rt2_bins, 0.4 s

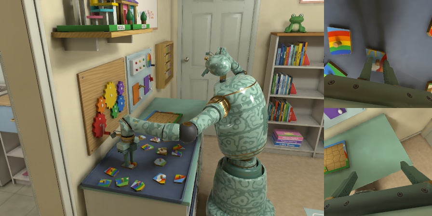R 391 -397 298, 56 0 -83, 1 -100 0, 110. L 490 598 30, -1 1 -100, -21 -98 -1, 26. Base. Camera -98 1433 686, 41 -85 -34, -90 -43 -1

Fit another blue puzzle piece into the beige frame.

0 128 128 128 128 128 128 0 128 128 128 128 128 128 254 128 128 128
